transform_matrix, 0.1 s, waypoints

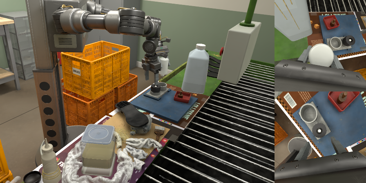R 515 -271 918, 11 6 -99, 51 -86 1, 70. L 625 -92 941, 31 -51 -80, -85 -52 0, 57. Base. Camera 291 -1412 1438, 11 88 -46, 99 -10 5
right matrix: 0.855 0.506 0.113 0.515 0.503 -0.862 0.056 -0.271 0.126 0.009 -0.992 0.918; gripper: 0.070
left matrix: 0.420 -0.853 0.310 0.625 -0.686 -0.522 -0.507 -0.092 0.594 0.001 -0.804 0.941; gripper: 0.057
base: 0.000 0.000 0.000

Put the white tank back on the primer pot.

right matrix: 0.815 0.504 0.286 0.448 0.477 -0.864 0.162 -0.301 0.329 0.005 -0.944 0.923
left matrix: 0.399 -0.853 0.336 0.594 -0.651 -0.522 -0.552 -0.151 0.646 0.001 -0.763 0.975; gripper: 0.052
